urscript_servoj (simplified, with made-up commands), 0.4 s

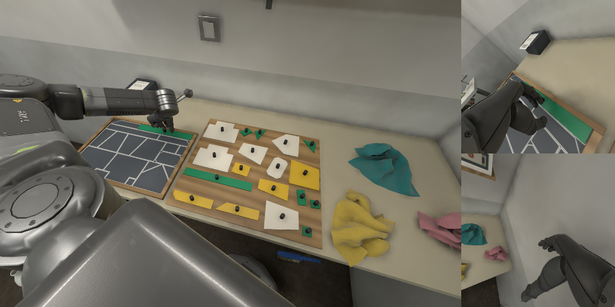R joints 159 58 -104 75 -94 115 -145, 348 -463 623, 0 0 -100, 87 -50 0, 96, tips 15 -12 123, 21 106 124, 4 106 125, -13 107 122, -28 104 102. L joints 87 82 -112 102 45 -76 116, 372 567 64, 4 1 -100, -16 -99 -1, 26, tips 15 -27 124, 24 -68 126, 6 -68 125, -10 -39 63, -22 -39 57. Torso joints 367. Base. Head 33 52. Camera 54 42 602, 51 33 -79, 55 -84 0
right: servoj([2.7805, 1.0143, -1.8111, 1.3156, -1.6493, 2.0100, -2.5308])
right: rq_move(0)
right: set_thumb([0.015, -0.012, 0.123])
right: set_index([0.021, 0.106, 0.124])
right: set_middle([0.004, 0.106, 0.125])
right: set_ring([-0.013, 0.107, 0.122])
right: set_little([-0.028, 0.104, 0.102])
left: servoj([1.5105, 1.4388, -1.9518, 1.7864, 0.7900, -1.3304, 2.0282])
left: rq_move(186)
left: set_thumb([0.015, -0.027, 0.124])
left: set_index([0.024, -0.068, 0.126])
left: set_middle([0.006, -0.068, 0.125])
left: set_ring([-0.010, -0.039, 0.063])
left: set_little([-0.022, -0.039, 0.057])
set_torso([0.367])
set_base([0.000, 0.000, 0.0000])
set_head([0.5767, 0.9080])

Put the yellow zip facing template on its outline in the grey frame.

left: servoj([1.5389, 1.3242, -2.0338, 2.1390, 0.7027, -1.5186, 2.2233])
left: rq_move(184)
left: set_thumb([0.015, -0.026, 0.124])
left: set_ring([-0.010, -0.039, 0.066])
left: set_little([-0.021, -0.039, 0.059])
set_base([0.000, 0.000, -0.0002])
